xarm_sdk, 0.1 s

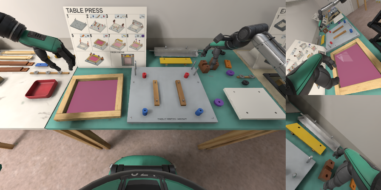R 648 -368 65, 0 0 -100, 100 9 0, 90, tips 15 -6 124, 24 99 125, 7 99 125, -10 41 65, -21 39 59. L 481 322 156, 0 1 -100, -26 97 1, 31, tips 15 -24 124, 24 -70 126, 6 -70 126, -10 -40 66, -21 -39 60. Base. Head 0 46. Camera 144 0 440, 57 0 -82, 0 -100 0
right.set_servo_cartesian([647.9, -367.6, 65.3, 180.0, -0.3, 95.2])
right.set_gripper_position(795)
right.move_thumb(14.6, -5.8, 124.3)
right.move_index(23.8, 99.1, 125.5)
right.move_middle(6.6, 98.9, 125.0)
right.move_ring(-9.6, 40.7, 65.4)
right.move_little(-21.3, 38.9, 59.4)
left.set_servo_cartesian([480.9, 321.9, 155.6, 179.4, 0.2, -164.9])
left.set_gripper_position(271)
left.move_thumb(15.0, -24.0, 124.5)
left.move_index(23.5, -69.7, 125.5)
left.move_middle(6.0, -69.5, 125.7)
left.move_ring(-9.7, -40.4, 65.8)
left.move_little(-21.4, -39.2, 59.6)
base.move(0.0, 0.0, 0.0)
head.move(0.1, 46.3)

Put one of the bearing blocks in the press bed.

right.set_servo_cartesian([646.8, -369.1, 42.3, 179.9, -0.3, 95.2])
right.move_thumb(14.7, -5.7, 124.4)
right.move_middle(6.6, 99.1, 125.0)
right.move_ring(-9.6, 40.7, 65.5)
right.move_little(-20.8, 39.0, 59.0)
left.set_servo_cartesian([481.1, 321.6, 155.5, 179.4, 0.2, -164.9])
left.set_gripper_position(276)
left.move_thumb(15.5, -23.9, 124.7)
left.move_index(24.2, -69.4, 125.6)
left.move_middle(5.9, -69.7, 125.7)
left.move_ring(-9.7, -40.5, 65.6)
left.move_little(-20.7, -39.1, 59.7)
